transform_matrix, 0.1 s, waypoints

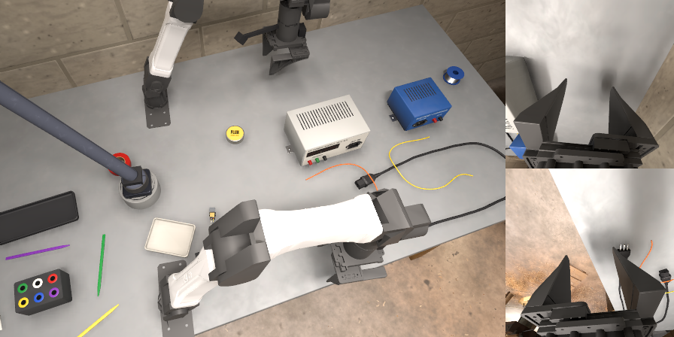R 400 -294 118, -5 -4 -100, 3 100 -4, 75. L 400 291 111, -2 -3 -100, -3 100 -3, 75. Camera 192 -452 915, 11 45 -88, 98 -19 2
right matrix: -0.999 0.026 -0.045 0.400 0.028 0.999 -0.039 -0.294 0.044 -0.040 -0.998 0.118; gripper: 0.075
left matrix: -0.999 -0.029 -0.022 0.400 -0.028 0.999 -0.027 0.291 0.023 -0.027 -0.999 0.111; gripper: 0.075

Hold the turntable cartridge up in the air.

stay
